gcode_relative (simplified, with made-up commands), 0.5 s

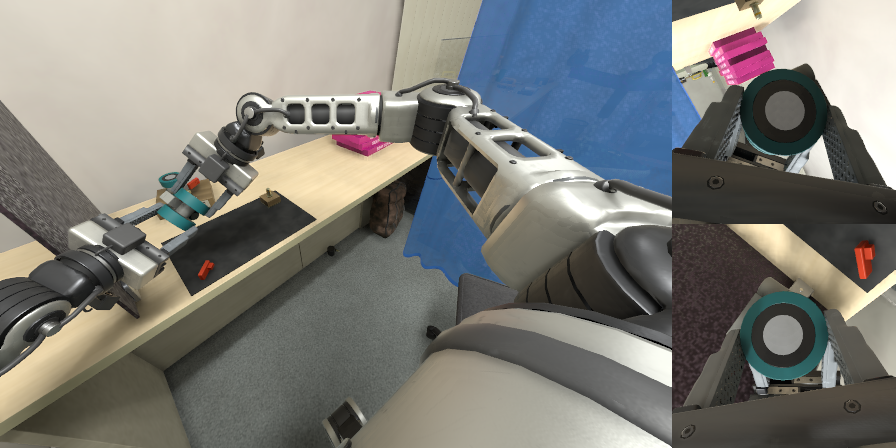R 559 -43 184, 26 69 -68, -56 -46 -69, 61. L 545 7 162, 64 -74 -19, 69 45 57, 61. Base. Camera 107 -50 439, 60 -44 -67, -59 -80 0

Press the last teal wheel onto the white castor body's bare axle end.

T1 G91 G1 X3.4 Y-11.6 Z6.1 A-0.2 B0.0 C-0.1 S51.2
T2 G91 G1 X0.0 Y0.0 Z0.0 A0.0 B0.0 C0.0 S51.2
M100 (base) 0.0 -0.2 0.0
